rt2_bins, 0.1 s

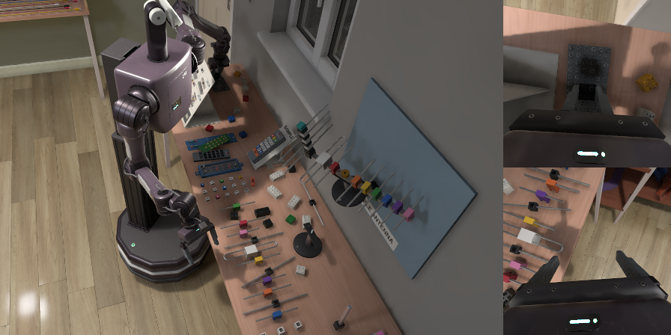R 436 -399 109, 45 -19 -88, -39 -92 0, 110. L -30 702 54, -19 20 -96, 71 71 0, 30. Base. Camera 797 -1141 1448, -20 66 -73, 92 37 9

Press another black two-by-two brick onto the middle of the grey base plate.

0 128 128 128 128 128 128 0 128 128 124 128 128 128 208 128 128 128
